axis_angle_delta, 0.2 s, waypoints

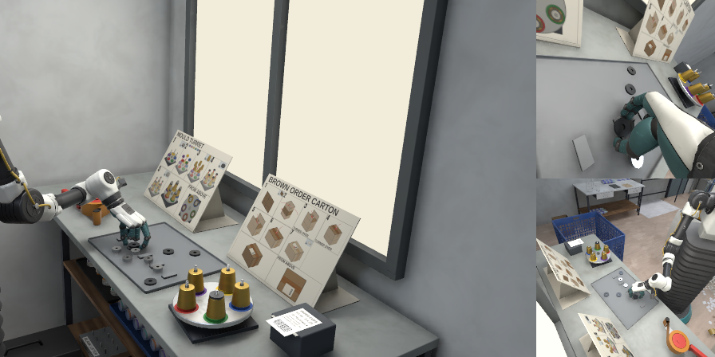R 419 -412 22, 0 0 -100, 0 -100 0, 44, tips 15 18 124, 24 76 126, 7 76 126, -10 40 66, -21 39 60. Base. Camera -1119 -1213 827, 92 22 -31, 26 -96 7

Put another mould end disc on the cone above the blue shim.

position: 0.0 0.0 -0.1; gripper: 4.4; thumb: 0.0 0.0 0.0; index: 0.0 0.0 0.0; middle: 0.0 0.0 0.0; ring: 0.0 0.0 0.0; little: 0.0 0.0 0.0
base: 0.0 0.0 0.0
